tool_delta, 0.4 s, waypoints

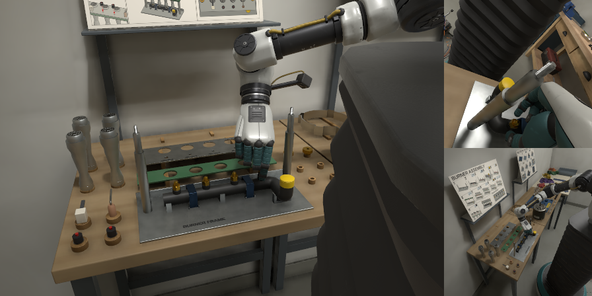R 77 338 582, 0 100 0, -7 0 -100, 14, tips 15 26 124, 15 67 126, 6 43 74, -10 40 66, -21 39 59. Base. Camera 393, -1 44 90, 100 2 0

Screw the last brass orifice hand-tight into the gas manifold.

R499501500500500454490t500505499i500494499m500500500r500500500l500500500 B500500500
